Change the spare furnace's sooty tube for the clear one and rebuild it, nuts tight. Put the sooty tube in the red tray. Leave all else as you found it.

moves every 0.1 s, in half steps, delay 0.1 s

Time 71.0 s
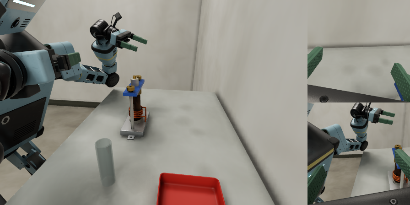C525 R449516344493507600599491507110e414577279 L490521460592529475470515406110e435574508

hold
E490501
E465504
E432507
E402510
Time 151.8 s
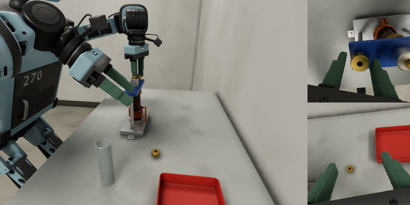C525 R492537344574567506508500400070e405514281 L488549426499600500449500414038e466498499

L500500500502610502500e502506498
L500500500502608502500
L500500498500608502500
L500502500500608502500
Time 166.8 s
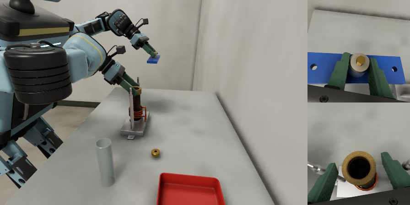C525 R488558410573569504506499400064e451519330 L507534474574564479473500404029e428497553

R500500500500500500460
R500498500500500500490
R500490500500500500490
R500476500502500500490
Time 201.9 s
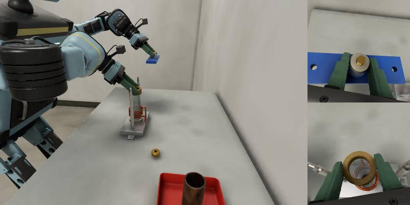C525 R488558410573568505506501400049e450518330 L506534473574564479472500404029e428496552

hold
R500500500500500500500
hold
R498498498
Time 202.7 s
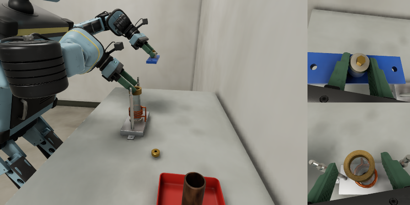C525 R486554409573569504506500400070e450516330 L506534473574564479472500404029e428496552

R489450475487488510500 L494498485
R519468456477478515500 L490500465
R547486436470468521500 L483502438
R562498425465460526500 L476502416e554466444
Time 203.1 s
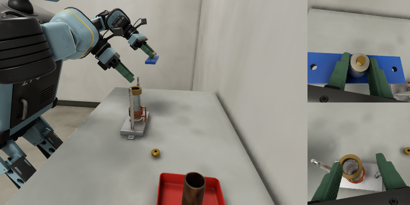C525 R486545403566575504518489402055e447508325 L504534468574564479472500404029e430495550

R569502420465456526500 L473500404e560458429
R567504420467454526500 L473500402e561460417
R562510425471452527500 L473500402e559466413
R554524429473448527500 L473502402e554470407
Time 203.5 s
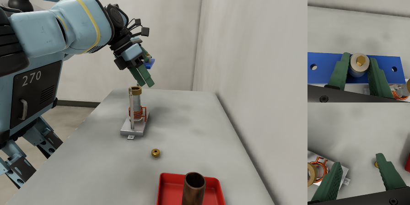C525 R501546385548587502552473419055e441505315 L499535447573564478472500404029e443487536

R535548438475446527500 L473502402500500498500e549472400
R514576446477444529500 L473502402e543478397
R503592453479442531500 L473500402e534480393
R497600458483442530500 L473502406e527486396
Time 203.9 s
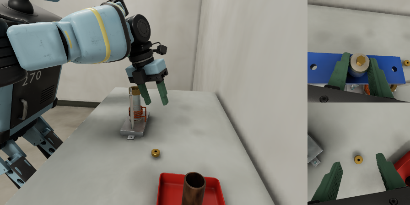C525 R507558372527596501585477453055e441508314 L493536425574564478472499404029e454481514

R496600460489440527500 L477508420e520494411
R496596462493442527500 L483514440e514502430
R497574472495456523500 L490516467
R498546482498470514500 L497516488
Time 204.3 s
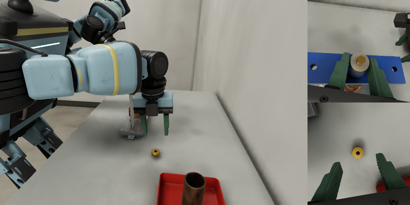C525 R506580363505600500600495494055e443517315 L488538409573564478472499404029e459479495

R499522492499484506500
hold
hold
hold
L500506500
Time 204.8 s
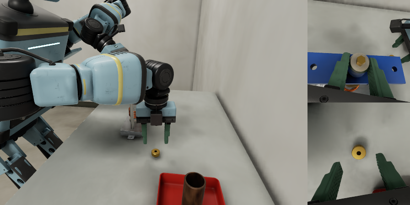C525 R506584362500600500600500504055e444520317 L488540409573564478472499404029e460481493

L500512500
L500518498
L500520498
L500516500
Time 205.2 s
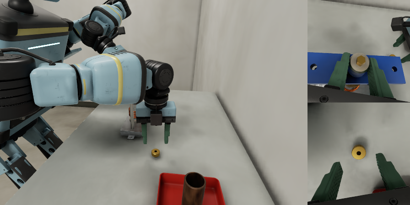C525 R506584362500600500600500504055e444520317 L488542408573564478472499404029e461482492

L500510500
L498504500502500500500
hold
hold
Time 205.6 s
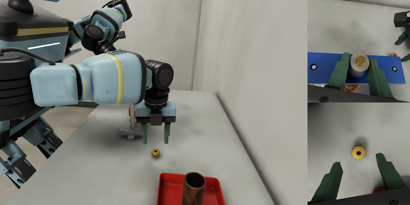C525 R506584362500600500600500504055e444520317 L488545408573564479472500404029e462484491

hold
hold
L502500500
L502502500500498500500
L500506500
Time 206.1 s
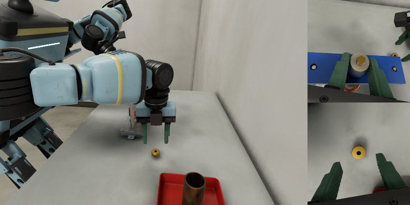C525 R506584362500600500600500504055e444520317 L488545408573565479472500404029e462484491

L498512500
L498518502
L498522500e503506490
L500524500e503504490
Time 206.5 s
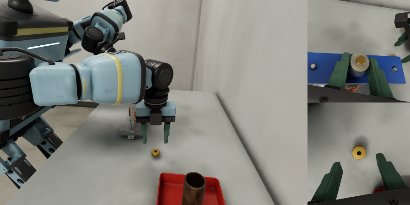C525 R506584362500600500600500504055e444520317 L488546408574563477473497404029e462485491

L500524500e503504488
R502500498 Le500498484
hold
hold
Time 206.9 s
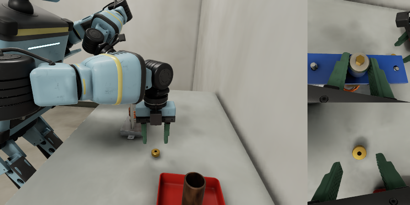C525 R506584362500600499600500504055e444520317 L488547409574563477473496404030e462486492

L500508498
L500500498
L500492498
L500488498
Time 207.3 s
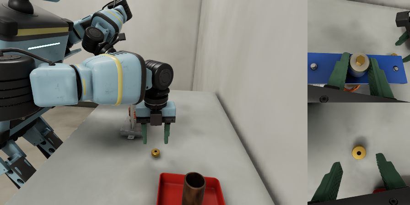C525 R506584362500600500600500504055e444520317 L488546408574564478473498404029e462485491

L500490500
L500492500500500498500
hold
hold
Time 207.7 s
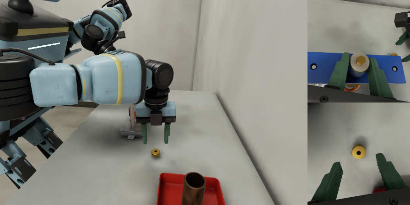C525 R506584362500600500600500504055e444520317 L488545408574564479473500404029e461483491

hold
L498500500
L498502500
L500506500
L500512500
L498516500
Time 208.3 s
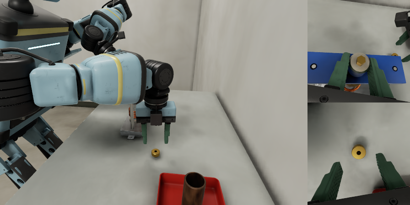C525 R506584362500600500600500504055e444520317 L488546408574564479473500404029e462484490

L498520500
L500524500
hold
hold
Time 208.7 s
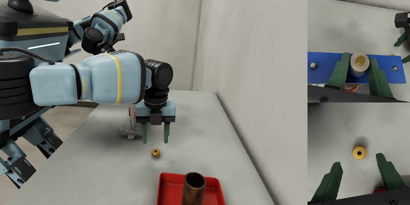C525 R506584362500600499600500504055e444520317 L488547408575562477473496404029e462486491

hold
hold
L500510498
L500502498
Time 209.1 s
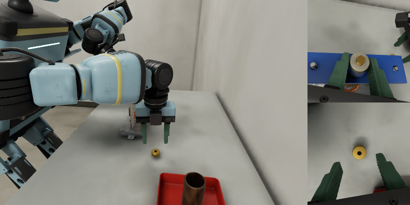C525 R506584362500600500600500504055e444520317 L488547409575562477473496404029e462486492

L500494498
L500488500e493484495
L500490500e494484497
hold
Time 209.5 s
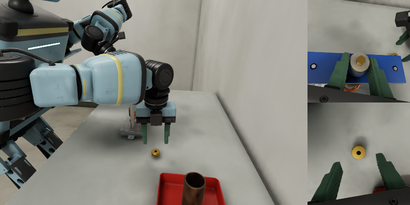C525 R506584362500600500600500504055e444520317 L488545408574564479473500404029e462484491

hold
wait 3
L500502500
L500506500
L500512500
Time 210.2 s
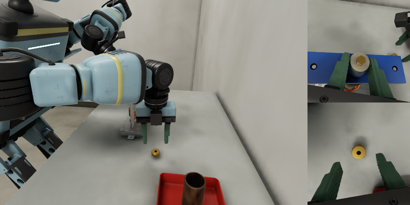C525 R506584362500600500600500504055e444520317 L488545408574564479473500404029e461483491

L500516500
L500520500
L500522500
L500522500
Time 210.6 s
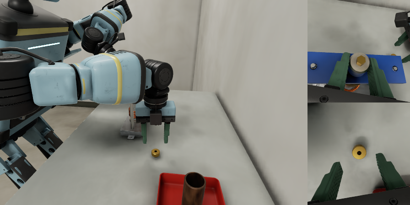C525 R506584362501600500600500504055e444520317 L488547408575563477473497404029e462485491

hold
hold
hold
L500510498
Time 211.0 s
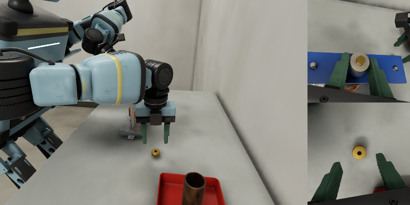C525 R506584362500600500600500504055e444520317 L488547408575562477473496404029e462486492

L500502498
L500494498
L500490500
L500490500
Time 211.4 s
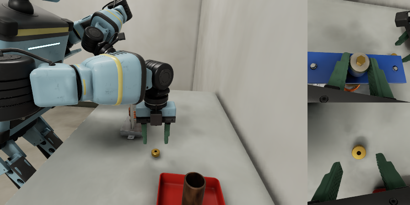C525 R506584362500600500600500504055e444520317 L488546408574564479473499404029e462485491

hold
hold
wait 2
L498500500500502500500
L498502500
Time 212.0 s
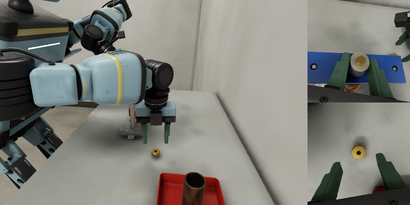C525 R506584362500600500600500504055e444520317 L488545408574564479473500404029e461484491

L500506500
L500512500
L500516500e501502494
L498514500
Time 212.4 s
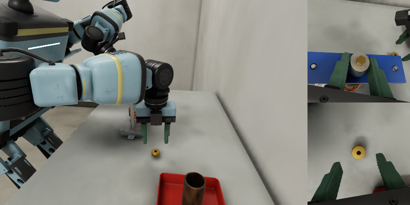C525 R506584362500600500600500504055e444520317 L488547408573564479472500404029e462485491

L498510500
hold
L500502500
hold
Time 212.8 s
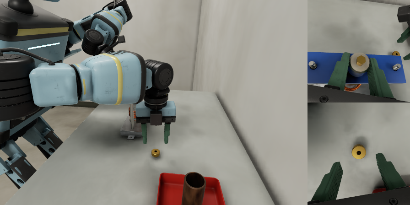C525 R506584362500600500600500504055e444520317 L488549408574564479472500404029e462485490

hold
hold
L500502500500500500531
hold
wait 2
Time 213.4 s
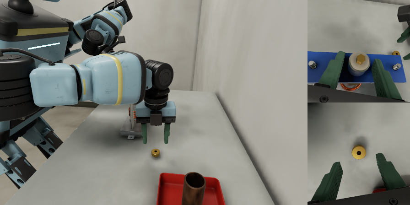C525 R506584362500600500600500504055e444520317 L488549408573564478472500404052e462486490

R500502500 L500496500
R500518500 L492486503
R500536502 L483474506
R500546504 L469460512
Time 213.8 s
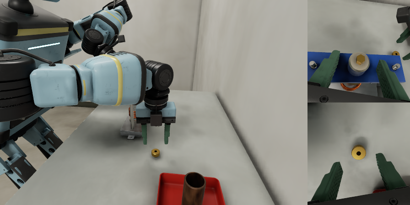C525 R506585362500600500600500504055e444521317 L487548408574564478472500404060e462485490

R500548504 L458452519498496504495
R500540500 L460474537492486517500e486480536
R502526498500500500460 L466506554485478530500e492504555
R500514500500500500460 L472540574480466540500e498528571
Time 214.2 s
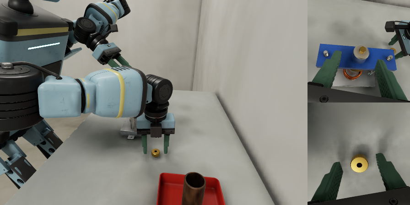C525 R506595362500600500600500504055e444526318 L479540413571568480476496403055e459480495

R500504502500500500460 L475560583479458549500
R500498500500500500470 L476566587482454550500
R500498500 L476566589485450548500
L476566589489448548500e480544575
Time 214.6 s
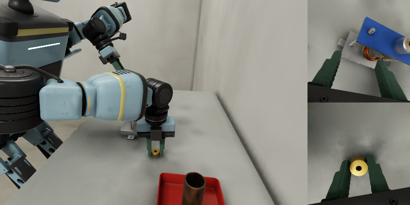C525 R506597362500600500600500504027e444527318 L474551431549586486510479403055e458489512

L476566587493448547500
L483566580497448543500
R500496500 L496568573500452538500
R500482500 L519572560504460532500
